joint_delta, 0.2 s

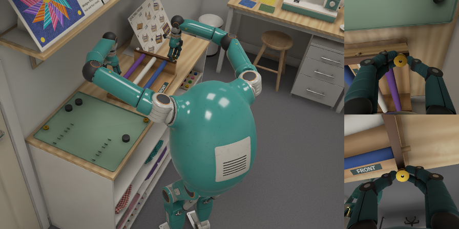R joints 106 42 -66 69 -90 97 -72, 593 -102 143, 0 1 -100, 53 -85 -1, 17, tips 0 -18 145, 12 16 146, -12 17 146. L joints 113 72 -90 87 -75 84 71, 551 288 142, 0 0 -100, 84 55 0, 17, tips 0 17 145, 12 -17 147, -12 -17 146. Torso joints 432. Base. Camera -943 758 1403, 62 -36 -70, -43 -90 8

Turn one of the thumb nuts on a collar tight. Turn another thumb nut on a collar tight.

R501501500502498500777485t500511496i500491497m500490497 L497501507503496504233485t500488495i500511496m500509497 B500500500
